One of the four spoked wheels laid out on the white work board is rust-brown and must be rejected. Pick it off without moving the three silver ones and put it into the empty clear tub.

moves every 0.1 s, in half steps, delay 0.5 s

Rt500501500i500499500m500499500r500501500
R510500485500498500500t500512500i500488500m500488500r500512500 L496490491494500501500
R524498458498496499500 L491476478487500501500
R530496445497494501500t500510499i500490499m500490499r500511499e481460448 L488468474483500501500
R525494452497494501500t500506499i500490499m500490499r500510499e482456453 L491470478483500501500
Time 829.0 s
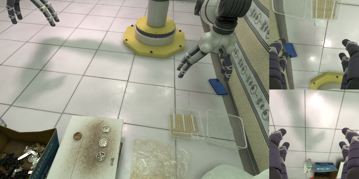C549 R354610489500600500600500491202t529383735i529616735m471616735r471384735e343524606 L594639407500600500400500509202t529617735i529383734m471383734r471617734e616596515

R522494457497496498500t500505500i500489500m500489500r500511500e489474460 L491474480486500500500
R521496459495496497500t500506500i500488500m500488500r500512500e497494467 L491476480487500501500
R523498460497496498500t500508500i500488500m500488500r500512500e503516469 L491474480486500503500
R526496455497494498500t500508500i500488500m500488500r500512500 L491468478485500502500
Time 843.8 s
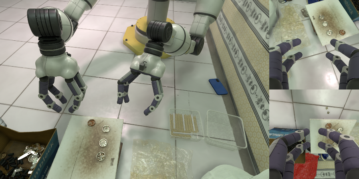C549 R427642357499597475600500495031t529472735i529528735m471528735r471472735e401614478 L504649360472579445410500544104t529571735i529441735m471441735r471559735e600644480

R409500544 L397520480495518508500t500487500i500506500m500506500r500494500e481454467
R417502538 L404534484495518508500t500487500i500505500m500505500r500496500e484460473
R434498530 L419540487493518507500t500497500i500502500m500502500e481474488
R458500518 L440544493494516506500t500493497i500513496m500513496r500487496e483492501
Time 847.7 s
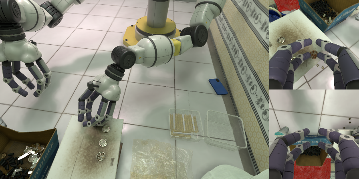C549 R384642377499597476600500495031t529472735i529528735m471528735r471472735e371610503 L449665350451571449429500570011t529517735i529480734m471474734r471524734e588617458

Li500503499m500513496r500487496
Lt500497499i500504499m500514495r500486495
hold
Lt500503501i500495502m500505498r500494498
Lt500504501i500494502r500495498
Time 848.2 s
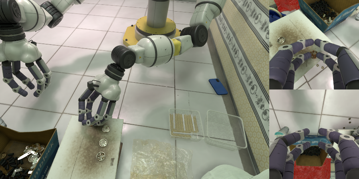C549 R384642377499597476600500495031t529472735i529528735m471528735r471472735e371610503 L449664350451571449429500570000t529512732i529488731m471477735r471521735e588616458

Lt500503501i500496501m500506498r500494498
L503504499t500496498i500506497m500513495r500487495
L504490500t500490496i500514494m500521492r500480492
L509468501t500490496i500514494m500522492r500479491
L529448502
L560446507t500499500i500502499m500513495r500487495e559514485
L582464509503490502500t500506502i500493502m500504498r500495498e568530493
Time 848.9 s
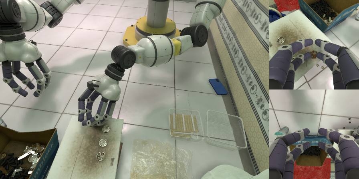C549 R384641377499597476600500495031t529472735i529528735m471528735r471472735e371610503 L449664350451571449429500570005t529514733i529484733m471477735r471521735e588616458

L589484509507476504500i500493503e556540509
L589500509508468505500t500504501i500495502m500505498e539544520
L590502507508464505500t500495498i500507498m500514495r500486495e533540523
L592504508510464504500t500487494i500519492m500524490r500476490e530536524
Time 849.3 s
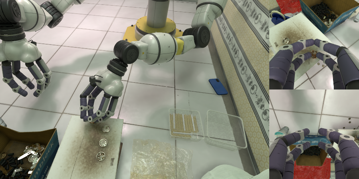C549 R384641377499597475600500495031t529472735i529528735m471528735r471472735e371610503 L454657350451570449428501570000t529510731i529489731m471478735r471521735e591617457

L591504510510464504500t500484493i500523489m500530487r500471487e525534525
L592504508510462504500i500517491e520530524
L595506507510460504500t500495497i500508496m500522491r500478491e518528523
L592504508508462503500t500501500i500500499m500514495r500486495e514524523
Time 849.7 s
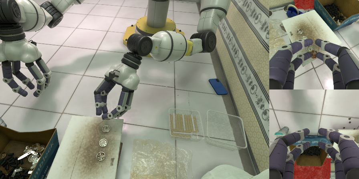C549 R384641377499597475600500495031t529472735i529528735m471528735r471472735e371610504 L474653352458571444417495556007t529515733i529483733m471477735r471521735e605626458

L592506508509462501500t500507502i500492502m500505498r500495498e511522521
L594504505508462503500i500491503e510518518
L592506504510462504500t500504502i500495502m500506498r500494498e508516517
L595504503510460504500t500491496i500512495m500519492r500481492e506514513
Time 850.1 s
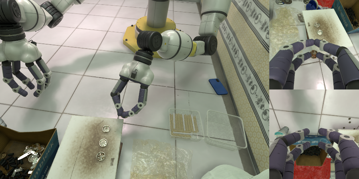C549 R384641377499597475600500495031t529472735i529528735m471528735r471472735e371610504 L495653354469573439406487531000t529510731i529490730m471477735r471521735e612635464

L592506504509462501500t500480491i500528487m500533485r500467484e503510511
L594506500509462501500t500479490i500530485m500538482r500462481e504508509
L594502497509462501500t500487494i500520490m500534484r500466484e493508515
L595504498511462502500t500493497i500512495m500527489r500473489e470516529
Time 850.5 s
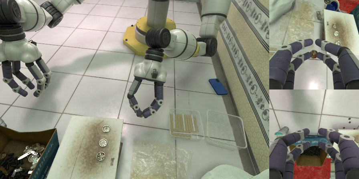C549 R384642377499597475600500495031t529472735i529528735m471528735r471472735e371610504 L515654355483575437402481505008t529516733i529482733m471477735r471521735e617640469

L593504499510462504500t500499499i500504499m500519493r500481493e448518541
L593506499508460503500t500505501i500496502m500510496r500489496e454512532
L594504497507460500500t500508502i500490503m500504498r500496498
L593504495507460500500e466498509
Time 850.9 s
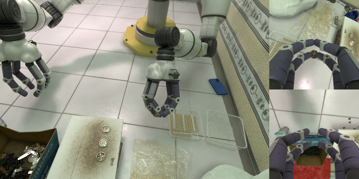C549 R384641377499597475600500495031t529472735i529528735m471528735r471472735e371610503 L536655355496579439405478477000t529509730i529490730m471477735r471521735e620644473

L592504492509460501500t500497499i500502499m500513495r500487495e462496507
L590504495509462501500t500484494i500521491m500528489r500473488
L594504493507460500500t500475488i500535482m500541480r500459479
L592502492506462501500t500482491i500527486r500460479e478486491
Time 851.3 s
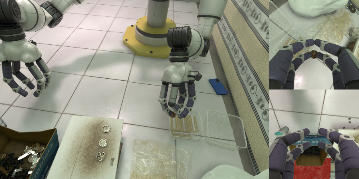C549 R384641377499597475600500495031t529472735i529528735m471528735r471472735e371610503 L557656355507583445416475452000t529513731i529488731m471477735r471521735e613648480

L590504493508462503500t500489494i500518491m500533484r500467484e470484491
L591508494508462503500t500495497i500510495m500526489r500475489e486484484
L589514494509464501500t500501500i500502499m500518493r500483493e493484481
L587522493506468501500t500506502i500493503m500509497r500491497e480486490
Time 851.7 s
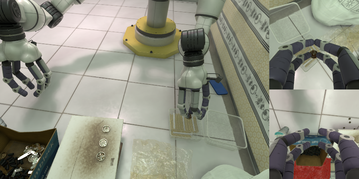C549 R384641377499597475600500495031t529472735i529528735m471528735r471472735e371610503 L578657354518587454433477429000t529510730i529489730m471477735r471521735e608647482

L580528493504472500500t500509503i500489504m500504498r500496498
L564534495502482497500t500506502i500492503m500506498r500494498
L548534495500492496500t500491496i500512494m500521491r500479491
L524522499t500478490i500530485m500536483r500464483
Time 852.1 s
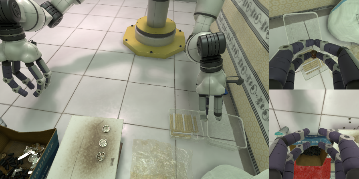C549 R384641377499597475600500495031t529472735i529528735m471528735r471472735e371610503 L598659353525591466456479413000t529510730i529490729m471477735r471521735e604644479

L507506500t500476489i500532483m500541479r500459479
L500500500t500486493i500521490m500537482r500463482
Lt500492496i500513494m500530487r500471487
Lt500498499i500505498m500522491r500478491
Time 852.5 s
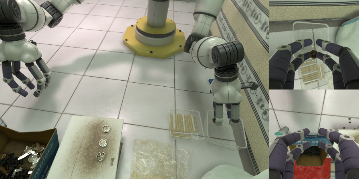C549 R384642377499597476600500495031t529472735i529528735m471528735r471472735e371610503 L614665352529592474472483406011t529518732i529481733m471477735r471521735e604642477

Lt500504501i500497502m500513495r500487495
Lt500509503i500488504m500505498r500495498
Lt500508503i500489504
Lt500497499i500503499m500515494r500485494
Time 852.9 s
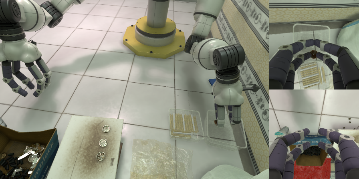C549 R384641377499597476600500495031t529472735i529528735m471528735r471472735e371609503 L616667352529592474472482406000t529510729i529490729m471477735r471521735e605644478

Lt500483493i500524490m500530487r500470487
Lt500475488i500535482m500541479r500459479
Lt500483492i500525487m500540480r500460480
Lt500490495i500516492m500533485r500468485
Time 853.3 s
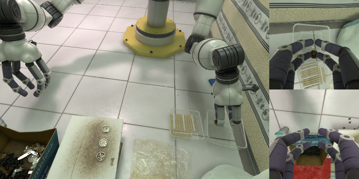C549 R384641377499597476600500495031t529472735i529528735m471528735r471472735e371610503 L616667352530592474472482406008t529517732i529483732m471477735r471521735e605644478

Lt500496498i500508496m500525490r500475489
Lt500502500i500499500m500517493r500483493
Lt500507502i500491503m500508497r500492497
Lt500509503i500488504m500504498r500495498
Lt500505503i500493503m500506498r500494498
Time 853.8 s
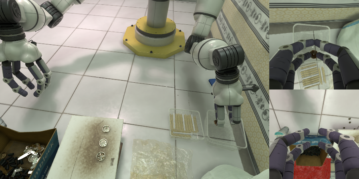C549 R384642377499597476600500495031t529472735i529528735m471528735r471472735e371610503 L616667352530592474472482406000t529510729i529490729m471477735r471521735e605644478

Lt500490497i500513495m500521491r500479491
L501506498t500477491i500531486m500536484r500464483
L509524494t500476489i500533483m500541479r500459479
L515542488t500486493i500521489m500537482r500463482
L520554484t500492496i500513494m500530487r500471487
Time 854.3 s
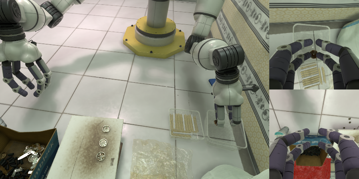C549 R384641377499597476600500495031t529472735i529528735m471528735r471472735e371610503 L616667352530592474472482406012t529518732i529481732m471477735r471521735e605644478

L520558484t500498498i500505498m500522491r500478491e521512508
L520558484t500504501i500497501m500514495r500487495e521512508
L517552485t500509503i500489504m500505498r500495498e516512508
L512542489t500508503i500489505e512510507
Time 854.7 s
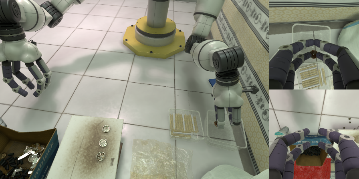C549 R384641377499597476600500495031t529472735i529528735m471528735r471472735e371609503 L617671351530592474472483406000t529509730i529490729m471477735r471521735e605644478

L510534492t500498500i500502500m500514495r500486495
L507522493t500484493i500522490m500529487r500471487
L505516496t500475488i500536481m500541479r500459479
Lt500482491i500526486m500541480r500460479
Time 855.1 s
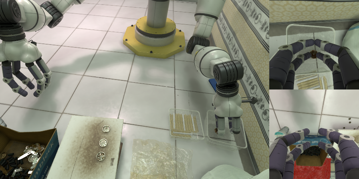C549 R384642377499597476600500495031t529472735i529528735m471528735r471472735e371610503 L622683347530592475472483405000t529513731i529488730m471477735r471521735e609645479

Lt500489495i500517492m500533485r500467485
Lt500495497i500509496m500526489r500474489
Lt500501500i500501500m500518493r500482493
Lt500506502i500492503m500509497r500491497
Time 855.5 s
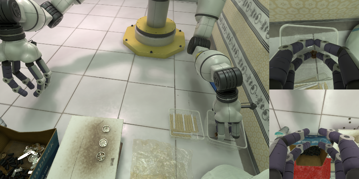C549 R384641377499597476600500495031t529472735i529528735m471528735r471472735e371610503 L624689345530592474472483406000t529510730i529490729m471477735r471521735e611646479

Lt500509503i500488504m500505498r500496498
Lt500505501i500492502m500508497r500492497
Lt500490496i500513494m500523491r500477490
Lt500477490i500531485m500537483r500463482
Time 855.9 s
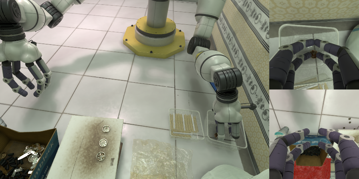C549 R384642377499597476600500495031t529472735i529528735m471528735r471472735e371610503 L624690345530592474472482406000t529511730i529490729m471477735r471521735e611647479

Lt500477490i500532484m500541479r500459479
Lt500486493i500521489m500538481r500462481
Lt500492496i500513494m500530486r500470486
Lt500498499i500505498m500522491r500477491
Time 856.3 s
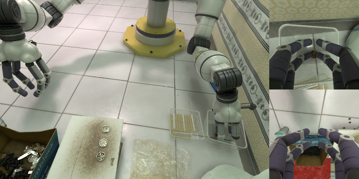C549 R384642377499597476600500495031t529472735i529528735m471528735r471472735e371610503 L624690345530592474472482406011t529518732i529481732m471477735r471521735e611647479

Lt500504501i500497501m500514494r500486494
Lt500505501i500495502m500512495r500488495
Lt500510502i500490503m500507497r500494497
Lt500514503i500485504m500500499r500501499
Lt500513503i500486504m500496500r500505500
Lr500505500
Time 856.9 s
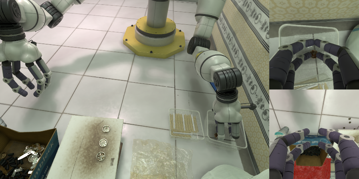C549 R384641377499597476600500495031t529472735i529528735m471528735r471472735e371610503 L624690345530592474472482406000t529511730i529490729m471477735r471521735e611647479

Lt500502501i500497501
L499494502
L494478506i500501500
L486460510t500499500
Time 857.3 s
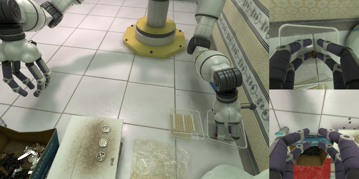C549 R384642377499597476600500495031t529472735i529528735m471528735r471472735e371610503 L624690345530592474472482406022t529524733i529477733m471478734r471522734e611647479

L480440516
L477428521e485490493
L473418523t500499500i500501500e484486488
L476428520e483484485
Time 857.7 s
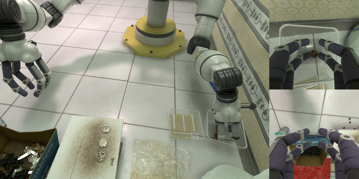C549 R384642377499597476600500495031t529472735i529528735m471528735r471472735e371610503 L623689346530592474472482406031t529528734i529472734m471474734r471526734e611647480

L485460512i500501500
hold
hold
hold
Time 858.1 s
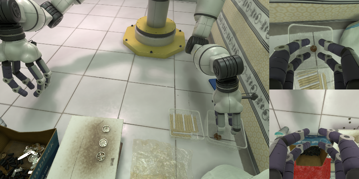C549 R384641377499597476600500495031t529472735i529528735m471528735r471472735e371610503 L619675349529592472471481406030t529528734i529472734m471474734r471527734e608646480

L501496498
hold
hold
L501498498
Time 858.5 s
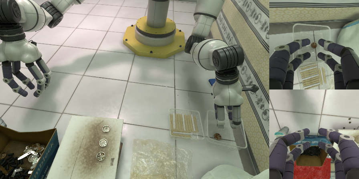C549 R384642377499597476600500495031t529472735i529528735m471528735r471472735e371610503 L617668352529592473471482406028t529527734i529473734m471474734r471527734e606645478

hold
L500500500
hold
L497500501t500504500i500495500m500495500r500505500
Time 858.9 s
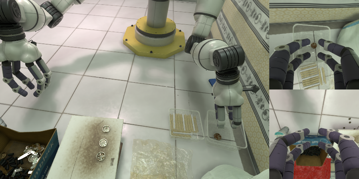C549 R384642377499597476600500495031t529472735i529528735m471528735r471472735e371610503 L617668352530592474472482406028t529527734i529473734m471474734r471527734e606644478

L481478507t500516500i500484500m500483500r500517500
L462454516t500518500i500482500m500481500r500518500
L452444520
L458454518m500494500
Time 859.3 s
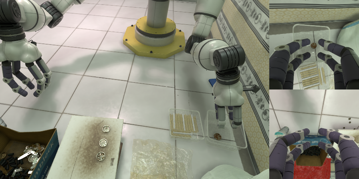C549 R384641377499597476600500495031t529472735i529528735m471528735r471472735e371610503 L617668351530592474472482406028t529527734i529473734m471474734r471527734e606644477

L474474512
hold
L500500500
hold
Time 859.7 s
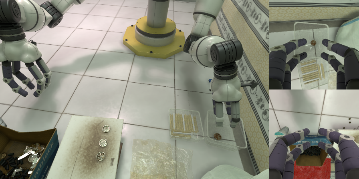C549 R384641377499597476600500495031t529472735i529528735m471528735r471472735e371610503 L611661354529592473471481406060t529543734i529458734m471457734r471542734e603643478

hold
hold
hold
hold
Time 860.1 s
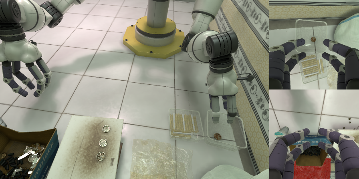C549 R384642377499597476600500495031t529472735i529528735m471528735r471472735e371610503 L607656356530592474472482406065t529546734i529455734m471454735r471545734e599641477

hold
hold
hold
hold
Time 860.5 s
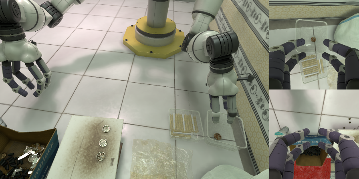C549 R384641377499597476600500495031t529472735i529528735m471528735r471472735e371610503 L607656356530592474472482406065t529546734i529455734m471454735r471545734e599641477

hold
hold
hold
hold
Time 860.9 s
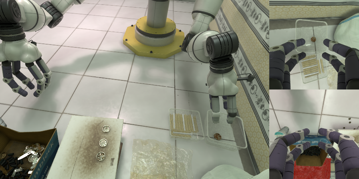C549 R384641377499597476600500495031t529472735i529528735m471528735r471472735e371610503 L607656356530592474472482406065t529546734i529455734m471454735r471545734e599641477

done
